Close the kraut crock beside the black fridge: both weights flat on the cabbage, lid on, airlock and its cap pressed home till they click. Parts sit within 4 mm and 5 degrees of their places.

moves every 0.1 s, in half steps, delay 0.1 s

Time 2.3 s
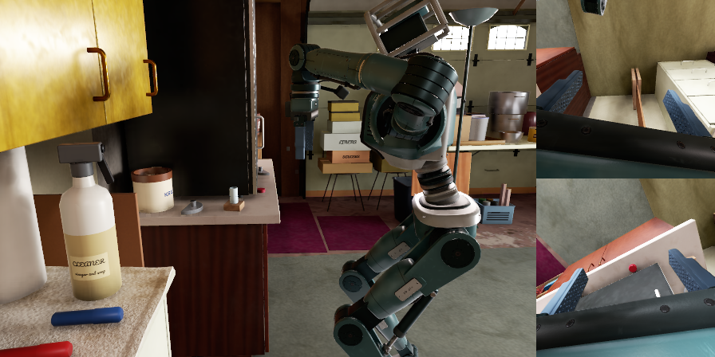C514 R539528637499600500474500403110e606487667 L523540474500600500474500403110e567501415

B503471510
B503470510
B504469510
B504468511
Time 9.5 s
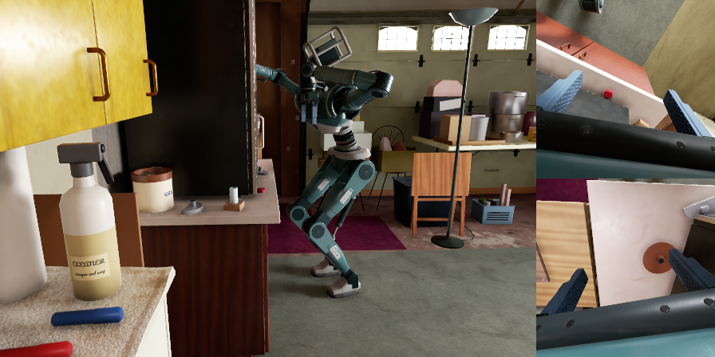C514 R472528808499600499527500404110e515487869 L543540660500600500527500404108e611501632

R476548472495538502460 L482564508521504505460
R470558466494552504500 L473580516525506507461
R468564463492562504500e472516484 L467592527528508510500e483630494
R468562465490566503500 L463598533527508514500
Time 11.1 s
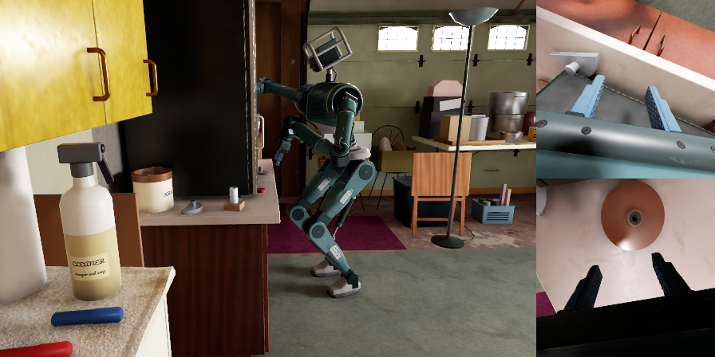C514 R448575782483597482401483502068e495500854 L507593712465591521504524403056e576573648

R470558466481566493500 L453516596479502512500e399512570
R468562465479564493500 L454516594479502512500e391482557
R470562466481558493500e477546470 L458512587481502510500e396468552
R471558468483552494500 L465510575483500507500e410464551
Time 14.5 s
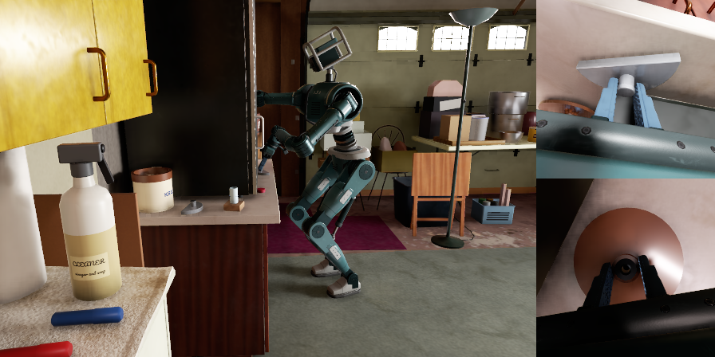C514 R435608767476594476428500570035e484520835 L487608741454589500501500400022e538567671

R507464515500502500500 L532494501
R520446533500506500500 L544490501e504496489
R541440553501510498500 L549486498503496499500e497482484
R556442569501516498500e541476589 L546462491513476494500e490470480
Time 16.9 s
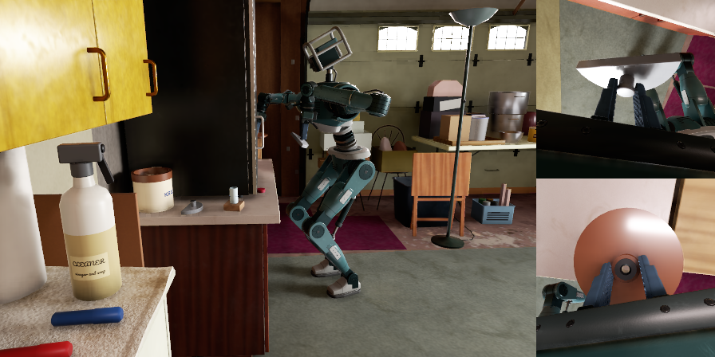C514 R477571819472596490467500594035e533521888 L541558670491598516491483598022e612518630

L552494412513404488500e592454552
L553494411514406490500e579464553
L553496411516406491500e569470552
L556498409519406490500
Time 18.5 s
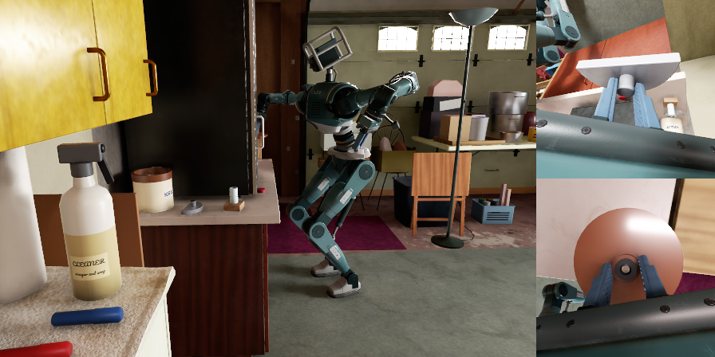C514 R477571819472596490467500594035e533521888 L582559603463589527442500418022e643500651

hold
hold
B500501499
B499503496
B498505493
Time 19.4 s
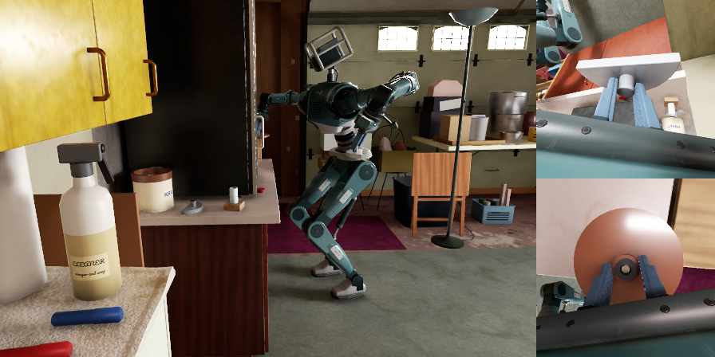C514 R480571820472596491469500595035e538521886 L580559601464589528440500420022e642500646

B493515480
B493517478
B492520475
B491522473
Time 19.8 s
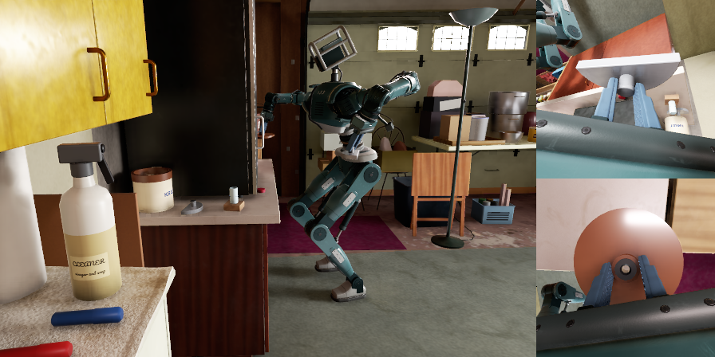C514 R489571820472596493475500597035e550521884 L574559596466589530435500424022e639500638

B491523470
B490525468
B489527466
B488528464
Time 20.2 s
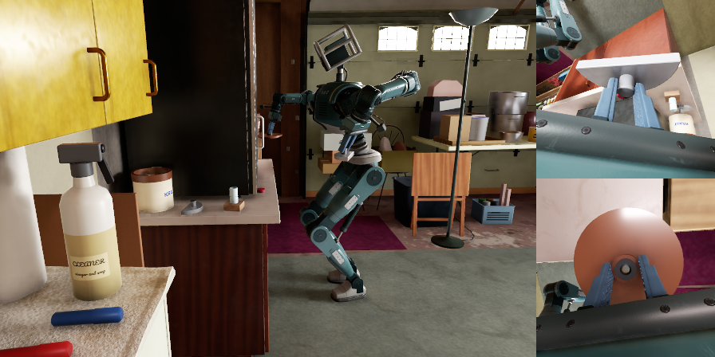C514 R500571820471596495484500599035e567521878 L566559589468589533429500430022e634500625

B488530462
B488531461
B487533459
B487534457
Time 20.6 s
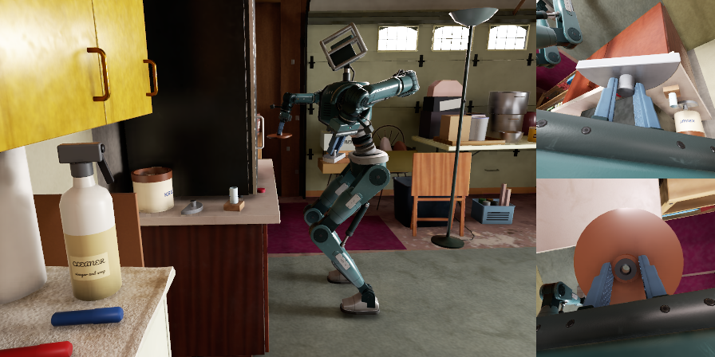C514 R516571818471596499495500600035e589521868 L555559581472589536421500438022e627500610

B486536455
B486536454
B485537453
B485538452
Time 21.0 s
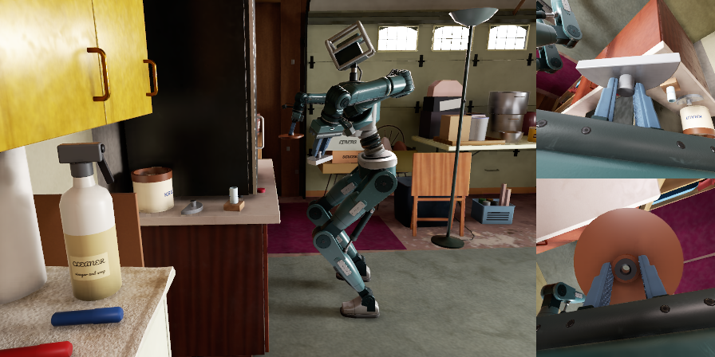C514 R534571814471596503509500600035e613521854 L540559574477589540414501450022e615500592

B485539451
B485540450
B484541449
B484541448
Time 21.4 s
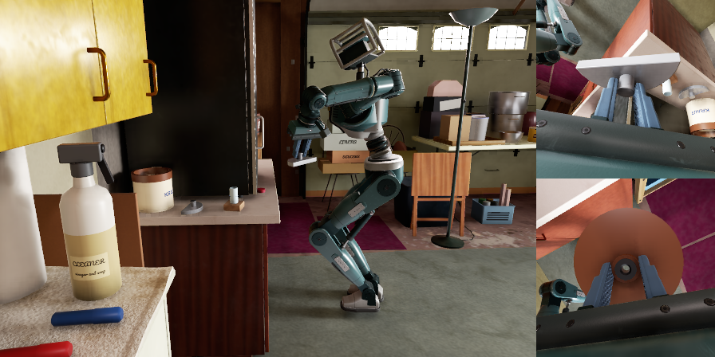C514 R552571807471596507523500597035e636521834 L523559568484589542407501463022e600500575

B484541448
B484541448
B484542448
B484542448
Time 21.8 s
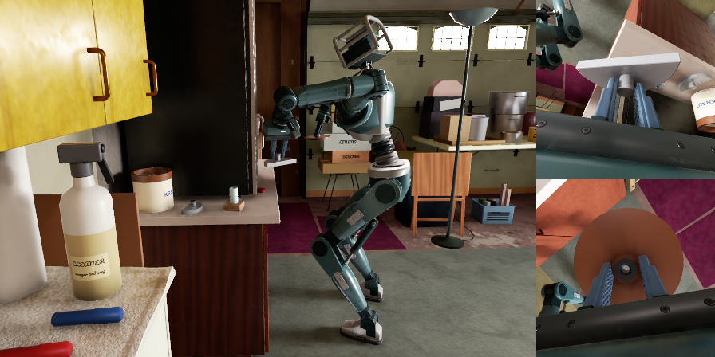C514 R571571796473596511538500592035e658521810 L505559565490589545402501478022e582500560

B485541448
B485541448
B484541448
B484540449
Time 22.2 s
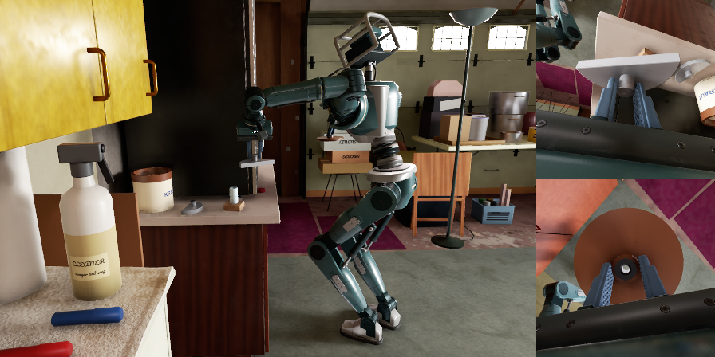C514 R586571784475596515551500586035e676521782 L488559564497589545400501492022e561500548

B485540450
B485539451
B485538452
B485537453
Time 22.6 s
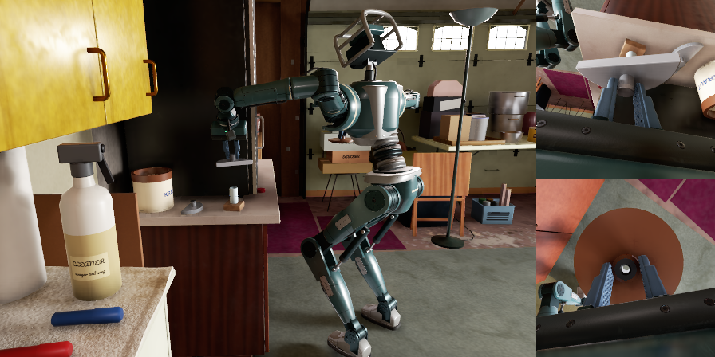C514 R601571767478596519565500576035e689521753 L467559567505589545400501509022e540500539

B486536454
B486535455
B487534457
B487533459
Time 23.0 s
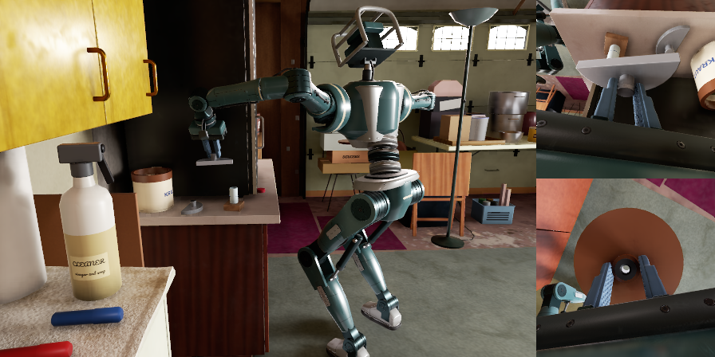C514 R612571751481596522575500566035e697521726 L451559572511589544403501523022e519500534

B488532461
B488530462
B489528464
B489526466
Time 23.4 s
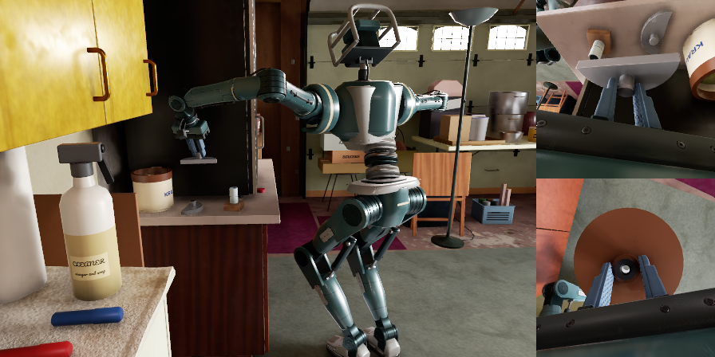C514 R619571736483596524582500557035e700521701 L438559578516589543406501534022e500500532

B490525469
B490523471
B491521473
B492519475
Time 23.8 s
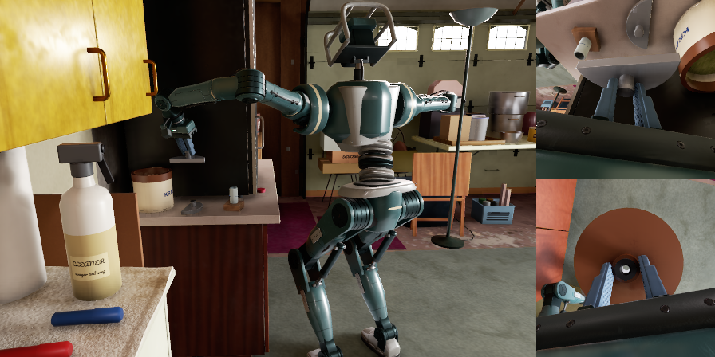C514 R623571724486596526587500549035e700521681 L428559584520589541410501543022e486500532

B493517478
B494516481
B494514483
B495511485
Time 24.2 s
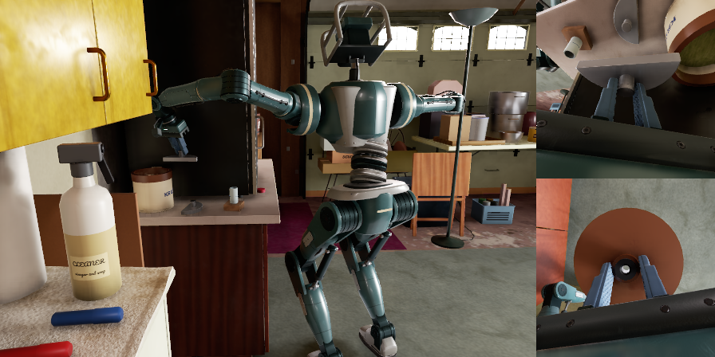C514 R626571715488596527590500543035e700521667 L421559589523589539413500549022e475500533

B496509488
B497507491
B498505494
B499503497
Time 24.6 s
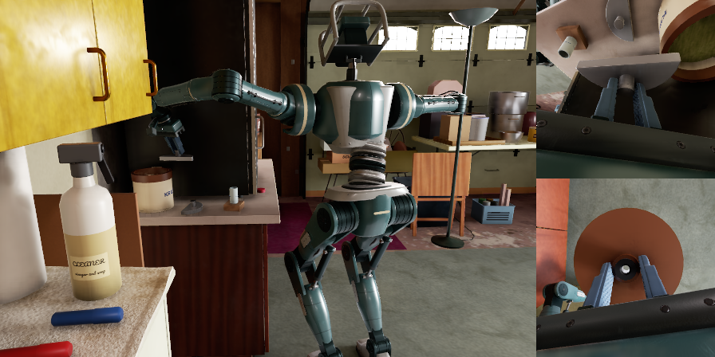C514 R627571710489596527592500539035e699521659 L418559591524589539415500553022e469500534

hold
hold
L483504507
L462510516
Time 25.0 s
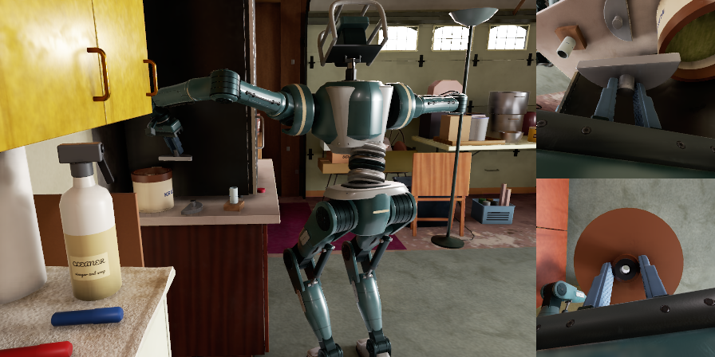C514 R627571709489596527592500539035e699521658 L417559592525589538415500553022e469500534

L437520527500502500500
L420526533
L413528537500502500500
L418526534
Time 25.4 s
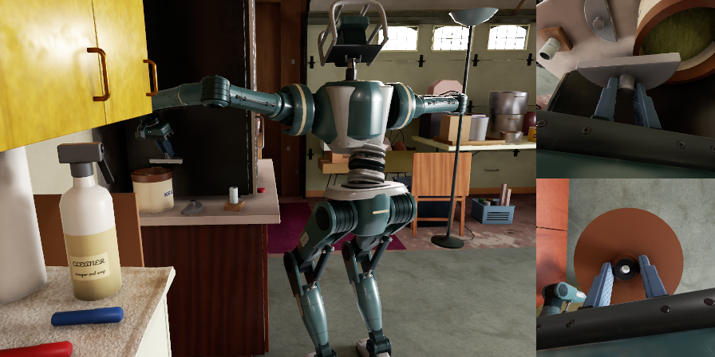C514 R627571709489596527592500539035e699521658 L405563597525589538416501554022e458505543

L437520527
L460512518
L480504508
hold
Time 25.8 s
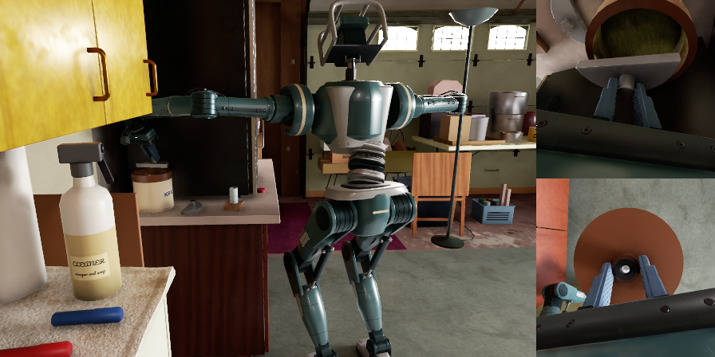C514 R627571709489596527592500539035e699521658 L391567603525589538416501554022e448515558

hold
hold
L497504514
L496510528
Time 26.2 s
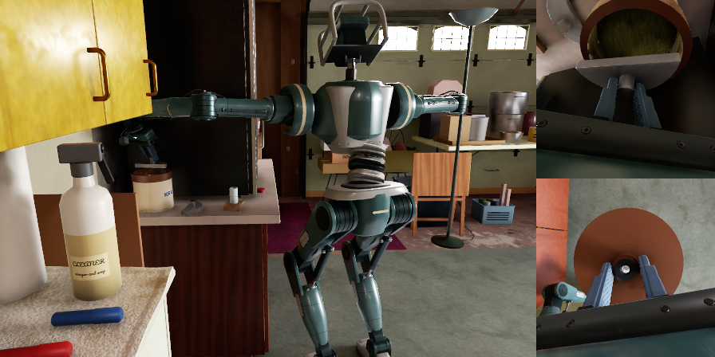C514 R627571709489596527592500539035e699521658 L390568604525589538416500554022e448516559

L496516530
L496514522
L498516512
L499518504
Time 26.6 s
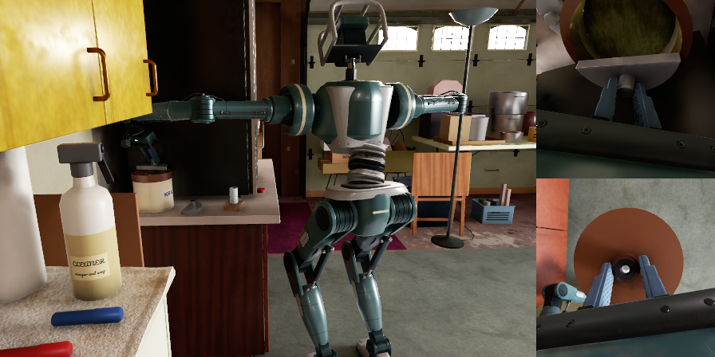C514 R627571709489596527592500539035e699521658 L389571609525589538416500554022e446519563

L500530500
L500542500
L501546498
L501540498
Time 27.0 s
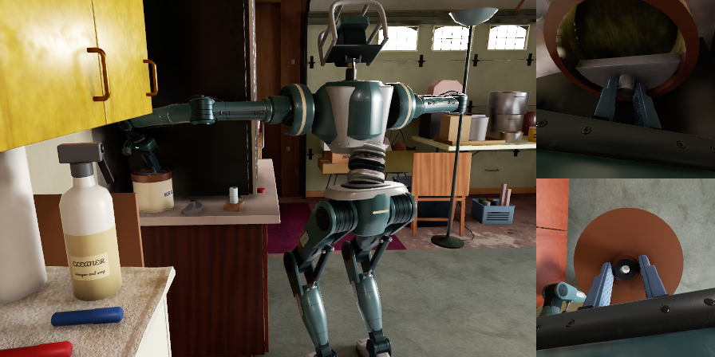C514 R627571709489596527592500539035e699521658 L389579610525589538416500554022e446520564

L501530498
L501520498
L500508500
hold
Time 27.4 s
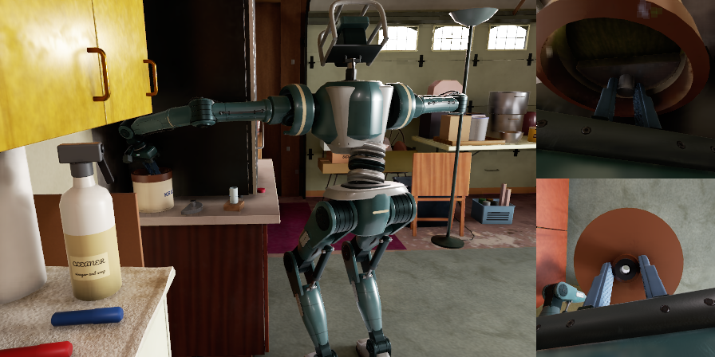C514 R627571709489596527592500539035e699521658 L389584610525589539416500554022e445521565

hold
L500504500498502499510
hold
L500504500498500499500
hold
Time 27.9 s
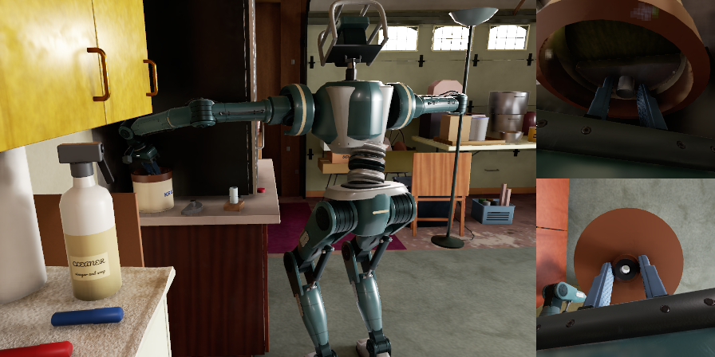C514 R627571709489596527592500539035e699521658 L389585610525589538416500555032e445522565

L500490500
L500474500
L506454496499502502523
L512438489501504504500
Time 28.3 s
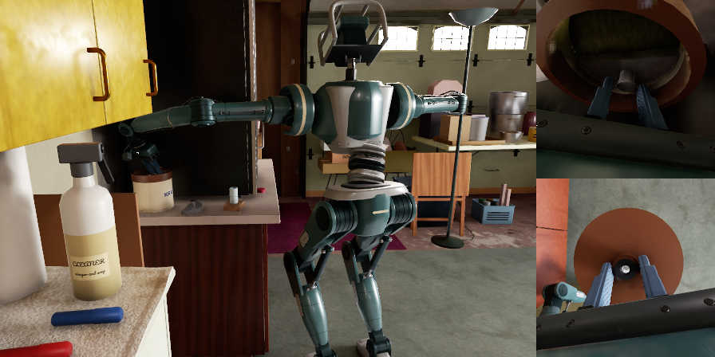C514 R627571709489596527592500539035e699521658 L389581610525589538416500555032e445521565

L528440480498512512500
L551460469495526521500e542440424
L570480463492534529500e556438414
L580496465490542533500
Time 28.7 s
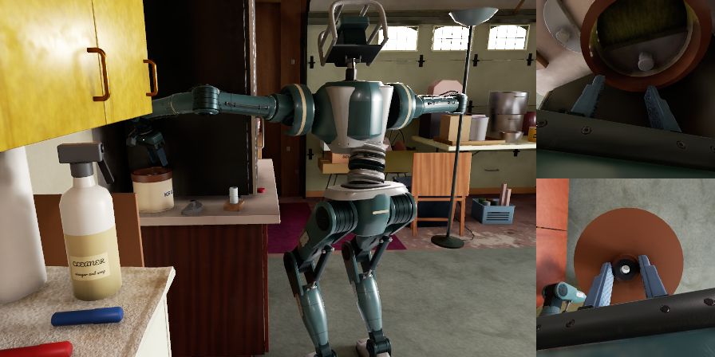C514 R627571709489596527592500539035e699521658 L398571605519593532425492565055e451511553

L587512471486548533500
L582528478482550534500
L572544481480552533500
L561564479479552531500
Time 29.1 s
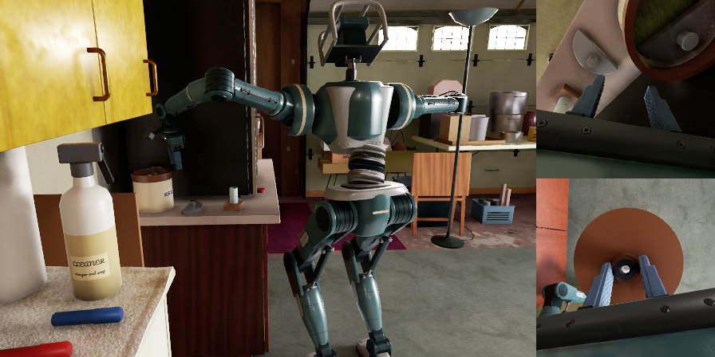C514 R627571709489596527592500539035e699522658 L415575598502598518455485588055e464499539

L552576478476550525500e506486500
L541576481478544520500
L531568485481534517500
L521552488488522511500
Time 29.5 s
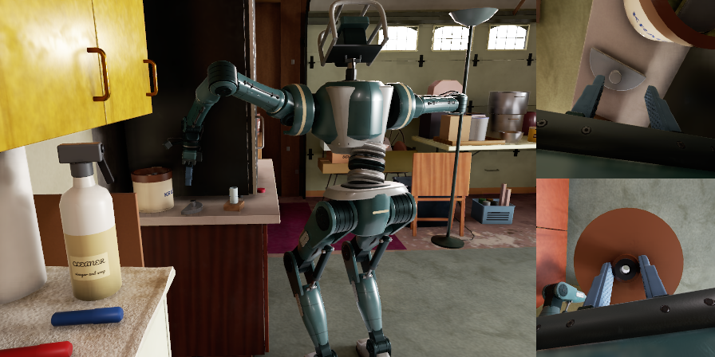C514 R627571709489596527592500539035e699521658 L425590594487599504490495599055e466495538

L513532492492514506500
L506514496
hold
L500500500
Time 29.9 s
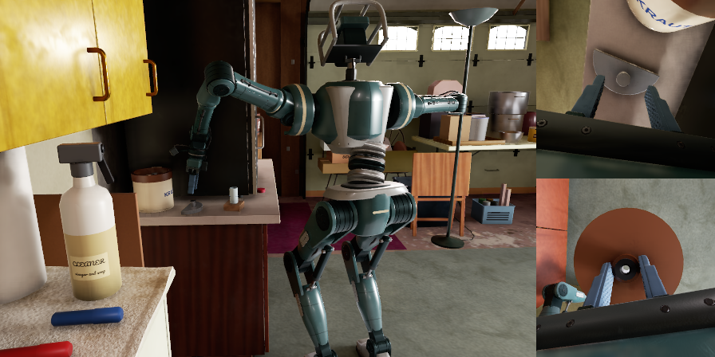C514 R627571709489596527592500539035e699521658 L428596593483599500499500600055e464495541

hold
L498504499
L501522496
L503540492500500500486
L502548494
L499546497
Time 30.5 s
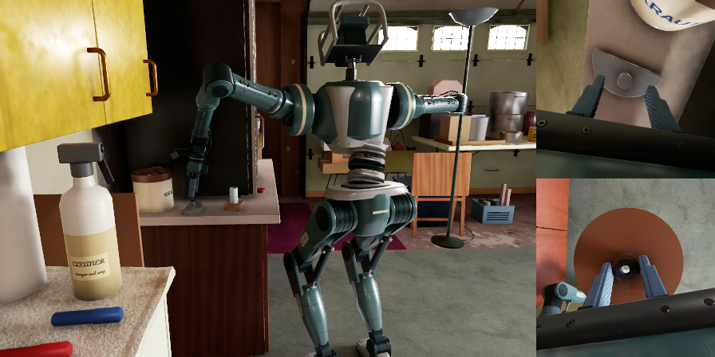C514 R627571709489596527592500539035e699521658 L428601592483599500499500600054e462496542

L497538497
L499526497
L498512499
L500504500
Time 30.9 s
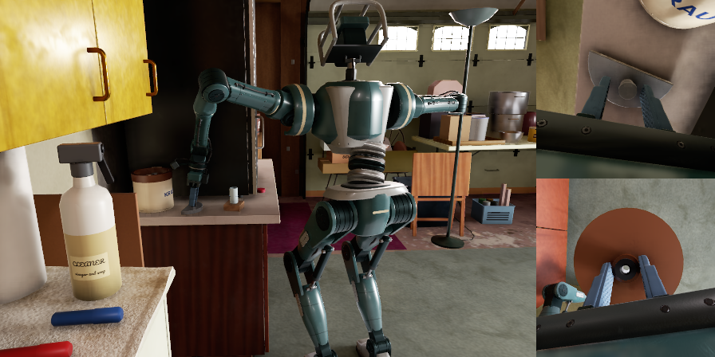C514 R627571709489596527592500539035e699521658 L428609592483599500499500600041e459500545

hold
L500500500500500500460
hold
hold
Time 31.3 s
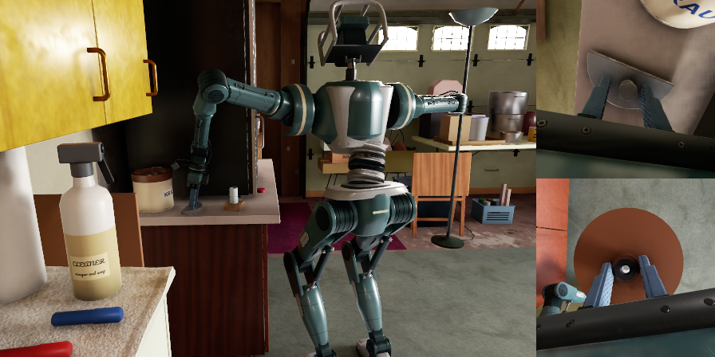C514 R627571709489596527592500539035e699521658 L428609592483599500499500600036e459500545

hold
hold
hold
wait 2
L500482500
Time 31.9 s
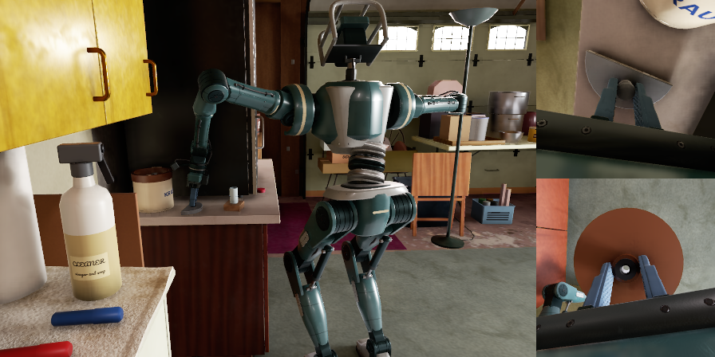C514 R627571709489596527592500539035e699521658 L428609592483599500499500600022e459500545

L499462497500502500500
L491438488500518500500e533472473
L487418478499534497500e546462466
L482408472498548495500e553462464
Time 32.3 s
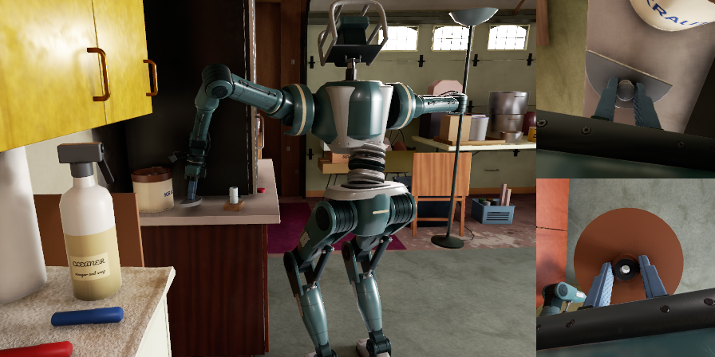C514 R627571709489596527592500539035e699521658 L427600590483599501508500600022e462496542

L478406471498560495500e553472464
L475408474498566495500e546488466
L472414477499566497500
L466422483499566497500
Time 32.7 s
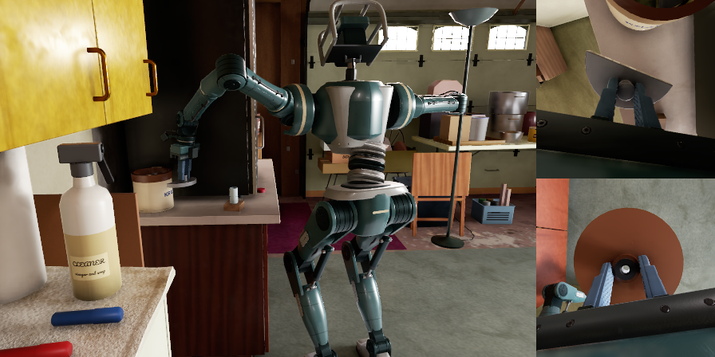C514 R627571709489596527592500539035e699521658 L422580584489599506550501587022e473490534

L455430488501566498500
L442446501503566499500
L430460513502566501500
L420480527502566501500
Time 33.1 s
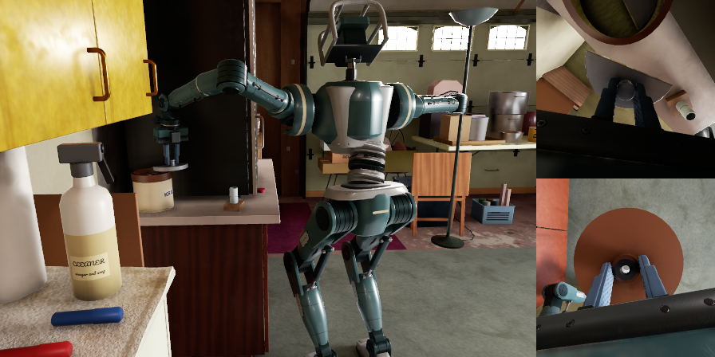C514 R627571709489596527592500539035e699521658 L411566583494599511585499553022e474493532

L417498536504564501500
L420512540503556503500
L430518537502546505500
L448516528503532503500
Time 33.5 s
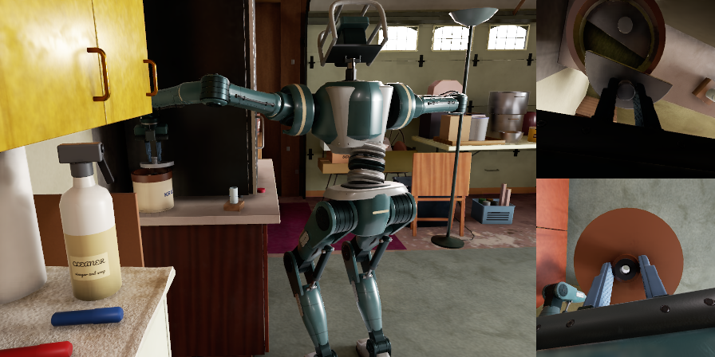C514 R627571709489596527592500539035e699521658 L394566591499599516599499512022e460503542

L466510518501520503500
L484504509
L495500502
L499498497502500501500
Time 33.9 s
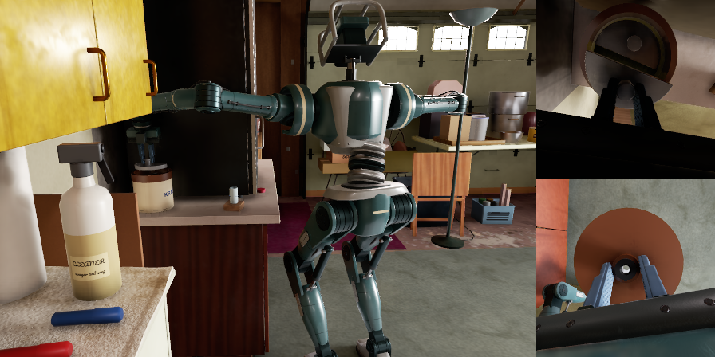C514 R627571709489596527592500539035e699521658 L388568595500599516600500499022e453509549

hold
L500498500500500500500
hold
L500500500
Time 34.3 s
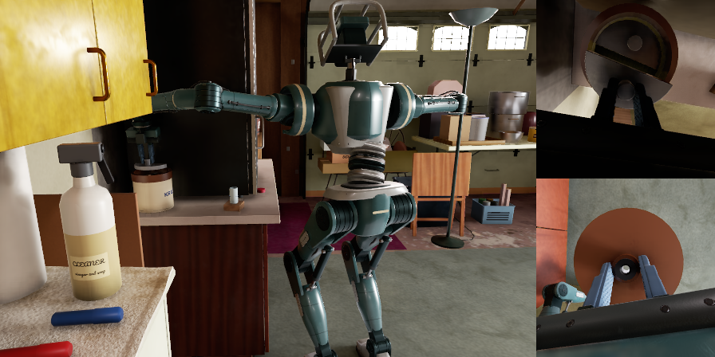C514 R627571709489596527592500539035e699521658 L388568595500599517600500499022e454509549

L497510501
L495518502
L495520502
L498520499
